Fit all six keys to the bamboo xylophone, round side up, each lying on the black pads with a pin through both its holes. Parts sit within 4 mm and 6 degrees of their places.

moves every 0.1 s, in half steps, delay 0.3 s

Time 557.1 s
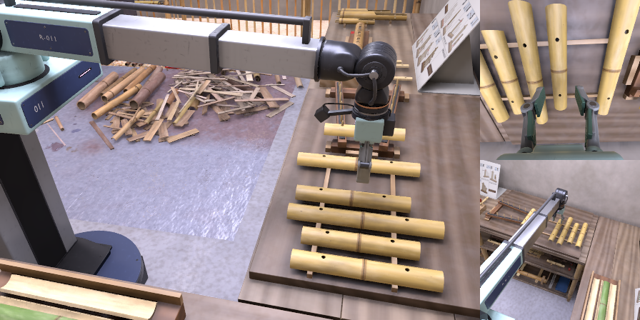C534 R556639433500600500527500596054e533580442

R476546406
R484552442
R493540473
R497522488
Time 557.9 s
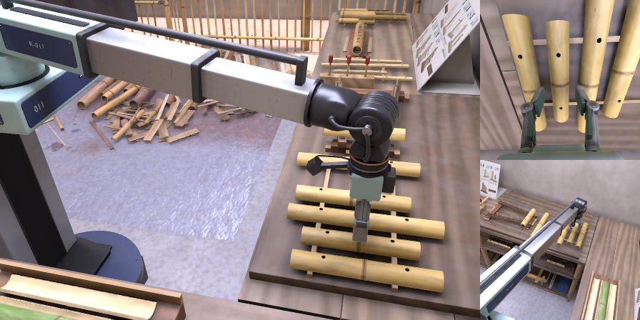C534 R549647403500600500527500596054e527588415

R500522500
R501544502
R501562502
R501562502
R500542500
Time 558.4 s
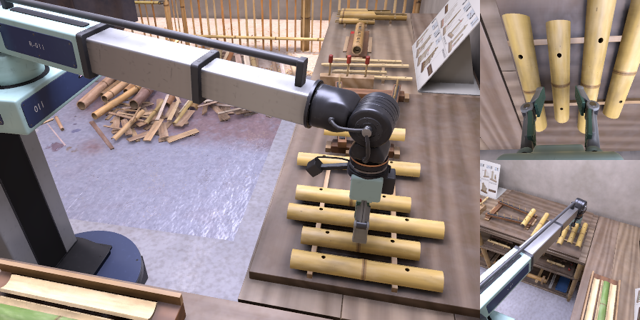C534 R549648403500600500527500596054e527589415

R500524500
hold
R498502501500500500460
R500500500500500500460
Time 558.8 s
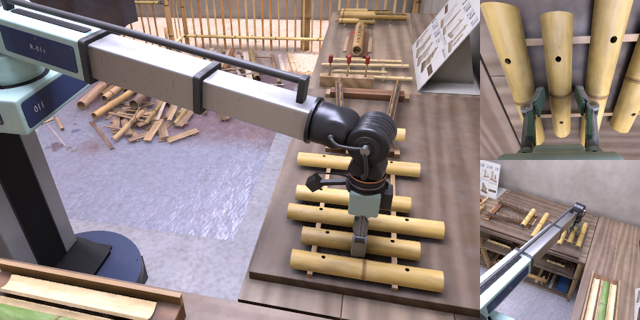C534 R549656403500600500527500596054e527597415

R500498500500500500460
R500500500500500500460
R500500500500500500490
R500500500500500500490
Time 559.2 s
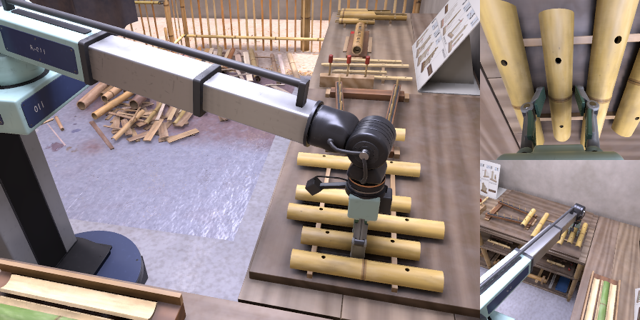C534 R549658403500600500527500596050e527598415

R500500500500500500490
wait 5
R500476500
R501450502
R502416510
R506398526
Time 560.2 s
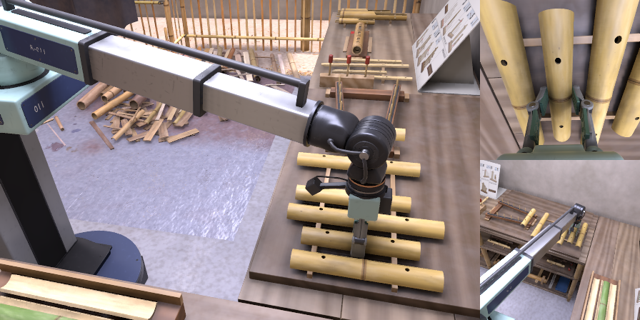C534 R549658403500600500527500596041e527598415

R514400555
R521416587
R529444614
R533470629
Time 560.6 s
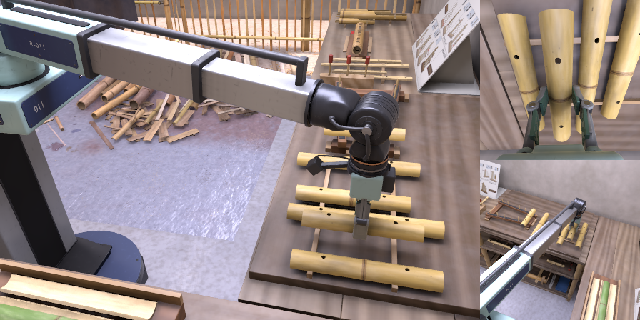C534 R549645405500600500527500596041e527589416

R535488635
R534496638
R534500638
R534500638
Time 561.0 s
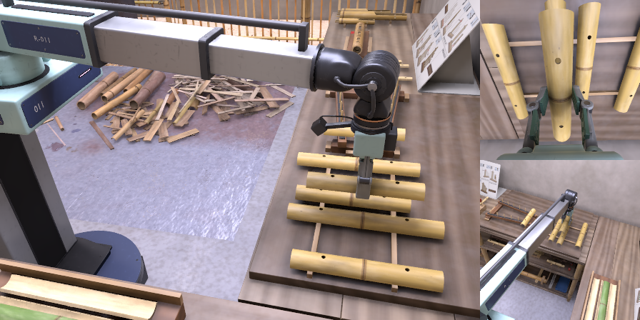C534 R554636423500600500527500596041e530579430

R536502637
R537502639
R535500639
R535500639
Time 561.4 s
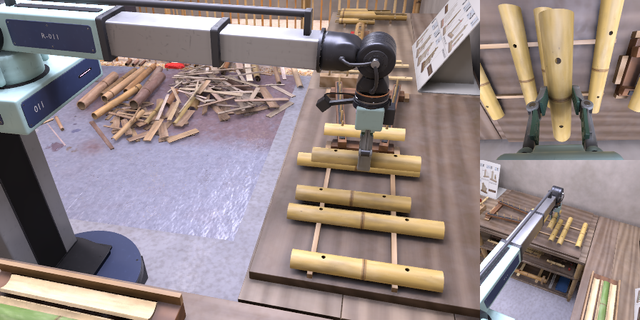C534 R560636445500600500527500596041e535578450

R534500638
R536502637
R536502637
R534502638
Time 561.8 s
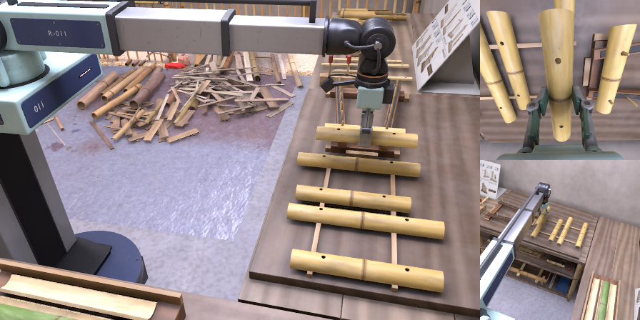C534 R565636468500600500527500596041e540579470

R533504636
R531508626
R526516602
R520522572
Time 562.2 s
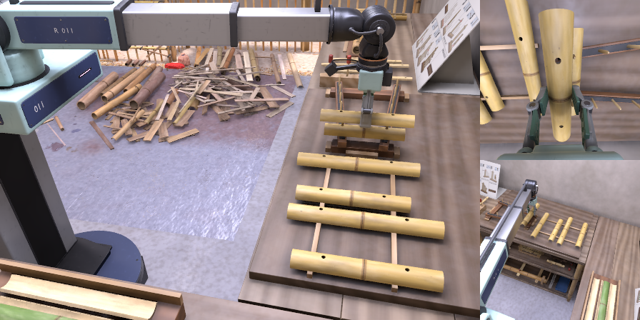C534 R571637490500600500527500596041e546579489

R512518543
hold
hold
hold
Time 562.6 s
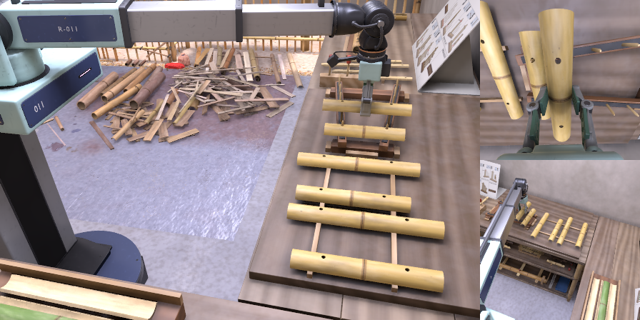C534 R575639506500600500527500596041e550581505

hold
R500516500
R499530498
R499538498
R500536500
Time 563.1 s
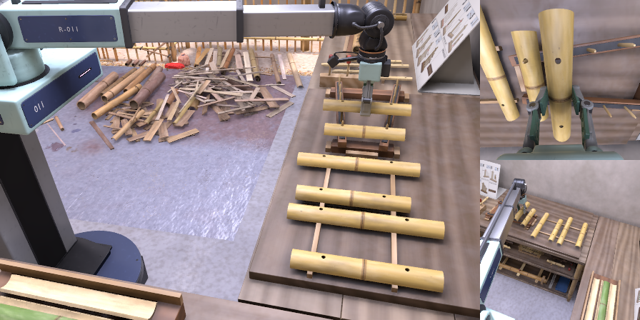C534 R576640507500600500527500596041e551582507

R500532500
R500528500
R500526500
R500524500
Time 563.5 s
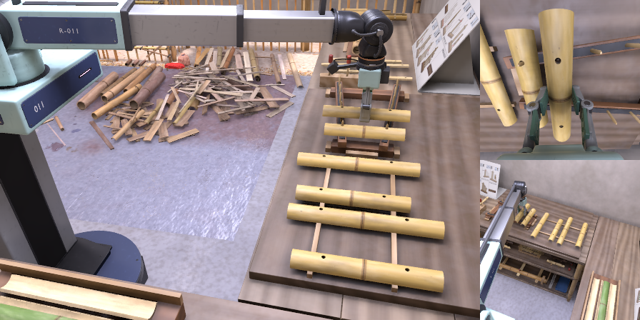C534 R575645507500600500527500596041e551586507

R500518500
hold
hold
R500502500500500500510
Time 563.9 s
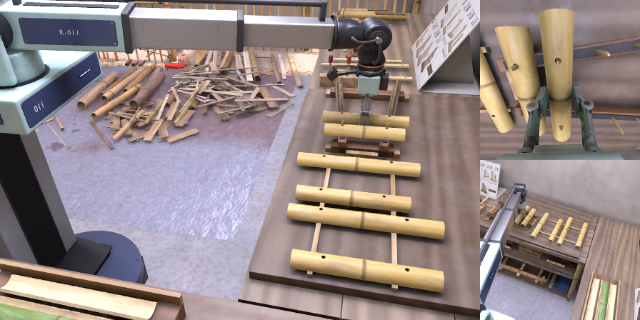C534 R576649507500600500527500596041e551590507

R501502502500500500505
hold
hold
hold
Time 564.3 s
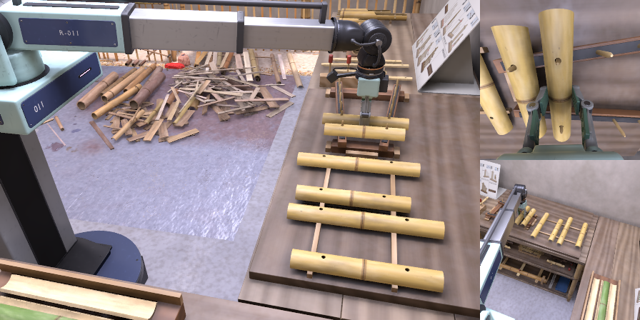C534 R576651507500600500527500596041e551591507

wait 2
R500478500
R498456496
R491434473
R481430445500500500508
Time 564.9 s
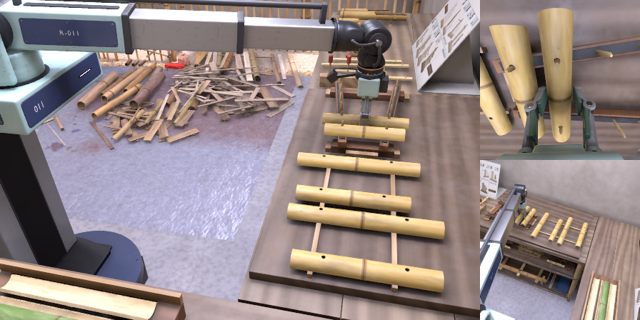C534 R576651508500600500527500596046e551591507

R471446410
R463468387
R458488374
R457496368
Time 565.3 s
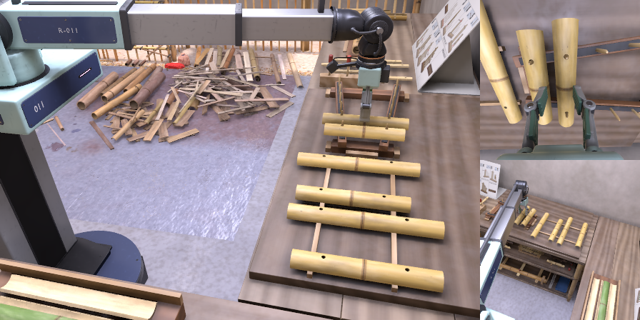C534 R574641503500600500527500596047e550584504

R457498366
R457500366
R457500366
R455500367
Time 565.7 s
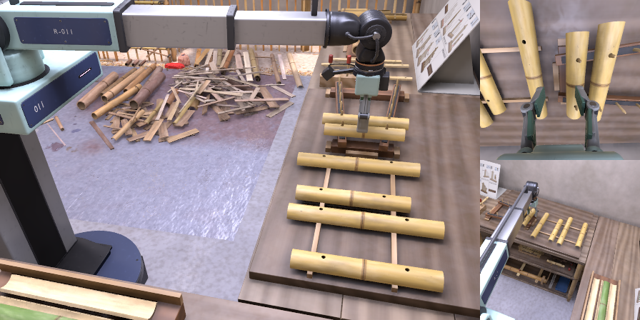C534 R568638483500600500527500596054e544580488

R455502367
R456504369
R461518376
R464534389
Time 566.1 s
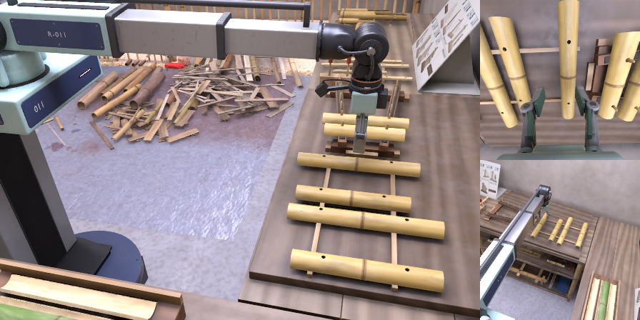C534 R560638461500600500527500596054e537580469

R475548419
R483550451
R493538477
hold
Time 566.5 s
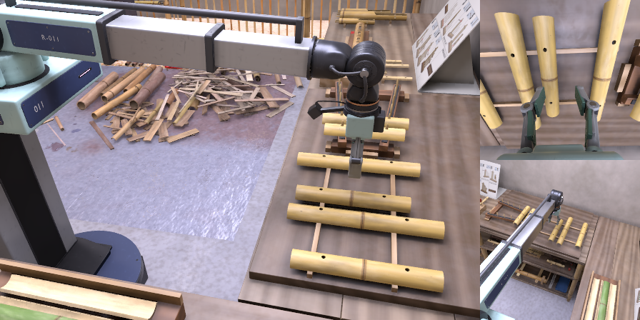C534 R554642441500600500527500596054e531582451

hold
hold
R500500500
hold
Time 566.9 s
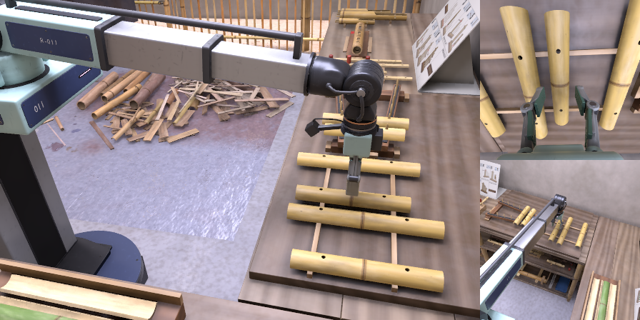C534 R553647437500600500527500596054e529588445

R500512500
R500532500
R500552500
R500562500
R500552500
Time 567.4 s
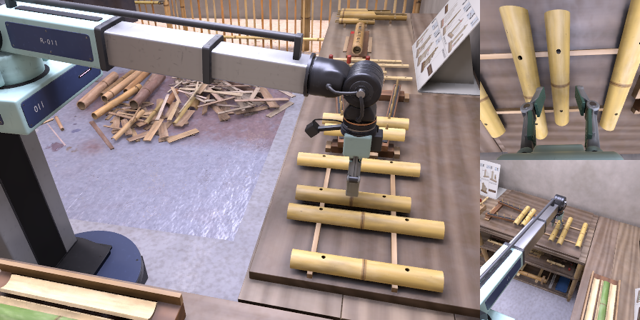C534 R553648437500600500527500596054e529588445

hold
R500514500
hold
R500500500499500498460
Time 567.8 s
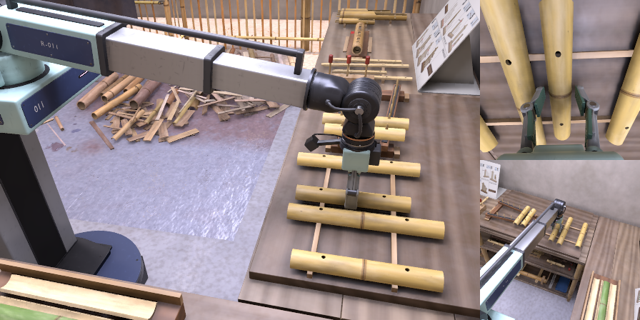C534 R553657437500600500527500596054e529596445

R500500500499500498460
R500500500500500500460
R500500500500500500460
R500500500500500500490
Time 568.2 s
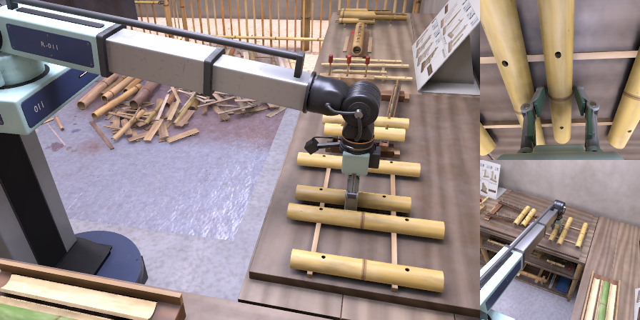C534 R553658437500600500527500596053e529598445

R500500500500500500490
R500500500500500500490
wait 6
R500476500
R501450502
R503414512
R507394527
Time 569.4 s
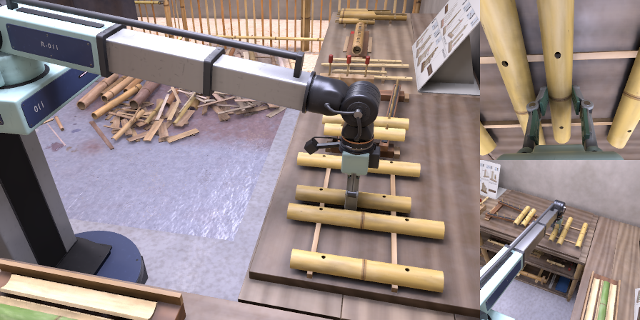C534 R553658437500600500527500596041e529598445

R519398559
R527416590
R536448617
R543472632
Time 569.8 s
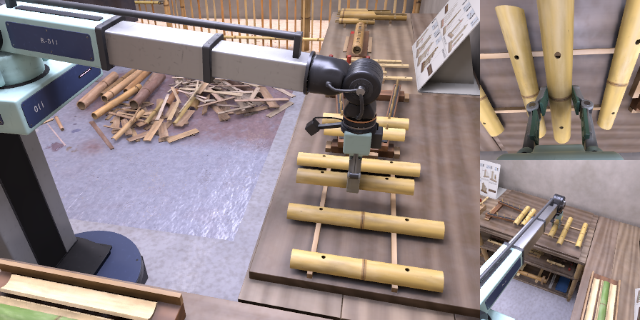C534 R553647438500600500527500596041e529588447

R545488637
R546496639
R544500640
R544502640
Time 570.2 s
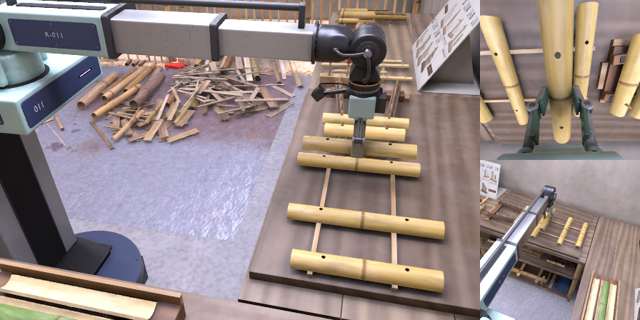C534 R559636458500600499527501596041e534579461

R544502640
R544502640
R545502642
R546502639
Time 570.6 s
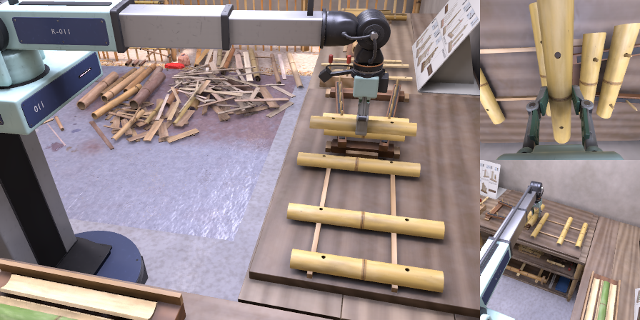C534 R566636480500600499527500596041e541578481

R545504637
R541508628
R534516605
R524522577
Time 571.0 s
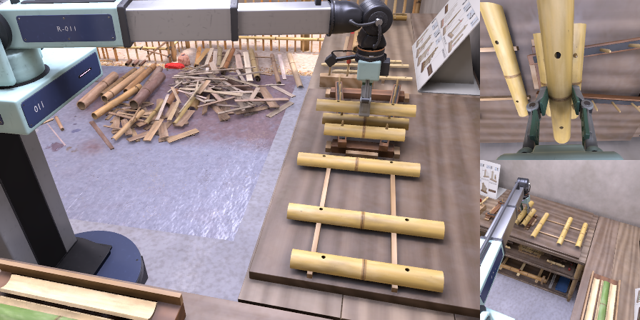C534 R574636503500600499527501596041e548578501

R514520544
hold
hold
hold
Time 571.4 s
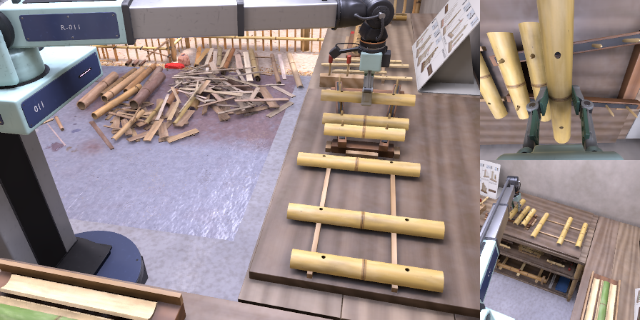C534 R579639518500600499527501596041e554580517

hold
R500514500
R500528500
R500538500
R500538500
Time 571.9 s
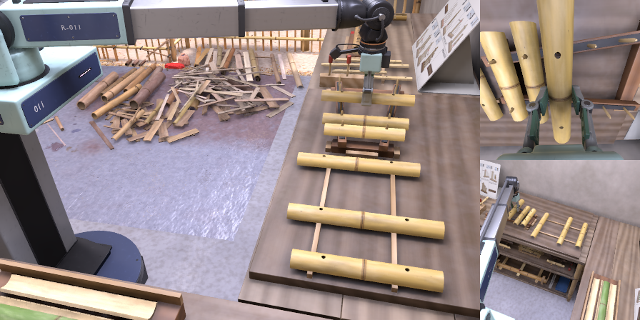C534 R579640521500600500527500596041e554582519

R499532498
R499528498
R500526500
R500524500
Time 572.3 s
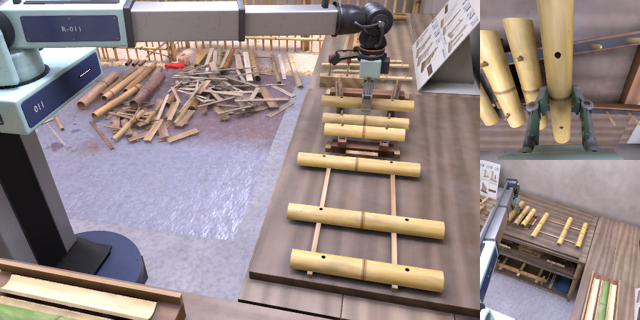C534 R579645521500600500527500596041e554586519

R500518500
hold
hold
R500502500500500500510
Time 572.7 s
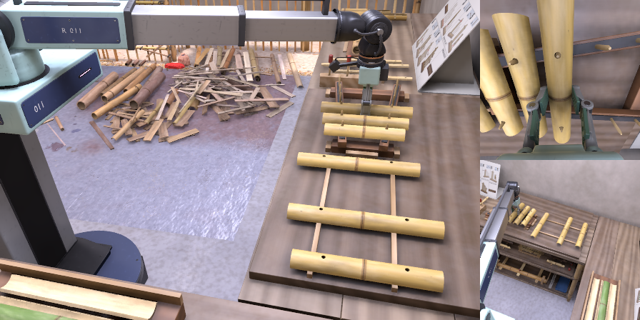C534 R579649521500600500527500596041e554590519

R501502502500500500505
hold
hold
hold
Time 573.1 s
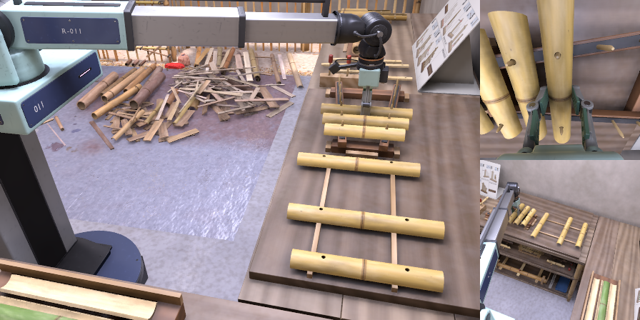C534 R579650521500600500527500596043e554591519

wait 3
R500476500
R498452494
R491434469
R484432435500500500508
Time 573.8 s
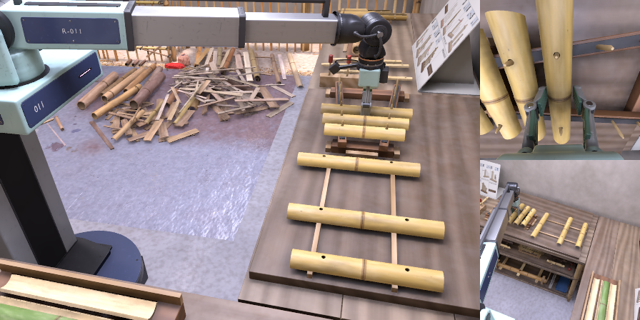C534 R580651521500600500527500596046e554591519

R476450397
R471472374
R468490364
R467496360
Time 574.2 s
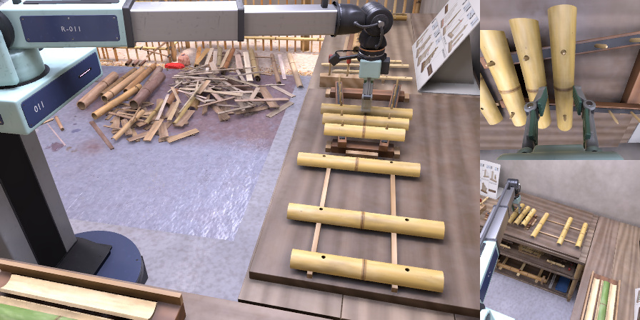C534 R579642517500600500527500596047e553584516

R466498358
R465500356
R465500356
R466500358
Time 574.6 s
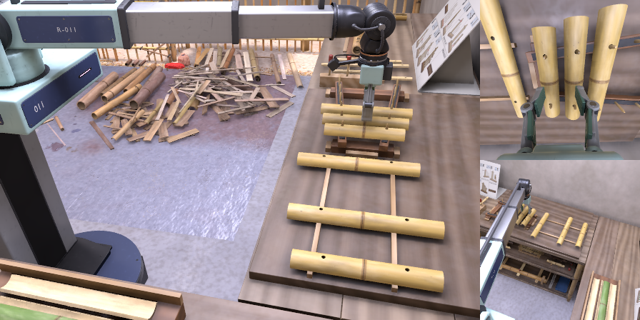C534 R574639496500600500527500596054e548581497

R466500358
R466500358
R465500356
R465500356
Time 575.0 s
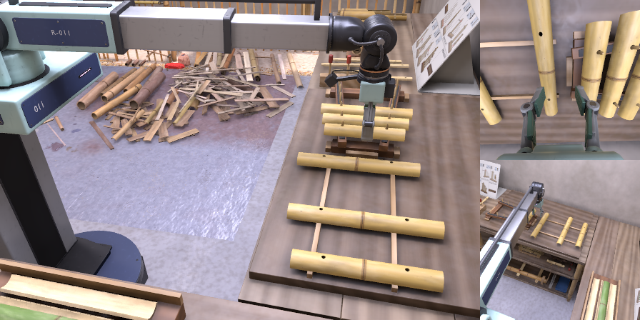C534 R568638473500600500527500596054e543580477

R465500356
R466500358
R466500358
R466500358
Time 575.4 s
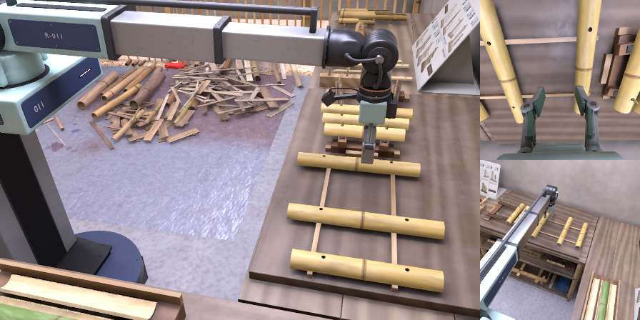C534 R563638450500600500527500596054e538580456

R466500358
R466500358
R465500356
R466502358
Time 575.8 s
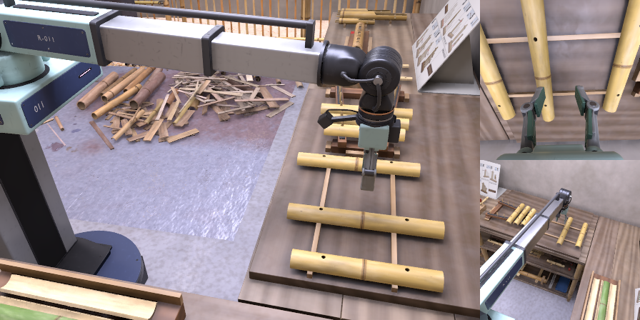C534 R557639427500600500527500596054e534580436

R467516364
R470530378
R479546409
R487550443
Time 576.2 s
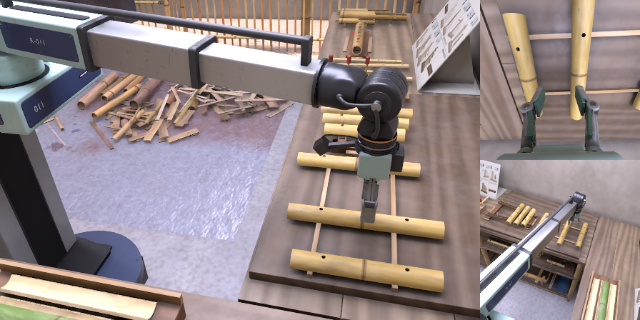C534 R552639404500600500527500596054e529581415

R493540473
hold
R499508498
hold
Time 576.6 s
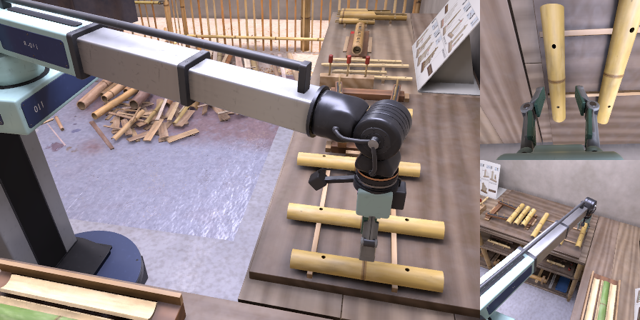C534 R548644387500600500527500596054e526586400

hold
hold
R500522500
R500544500
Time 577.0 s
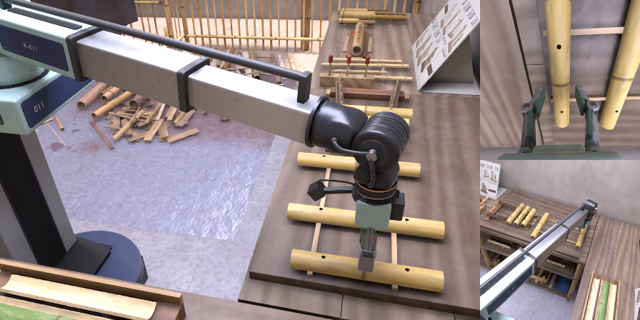C534 R547647386500600500527500596054e526588399

R500560500
R501562502
R501544502
hold
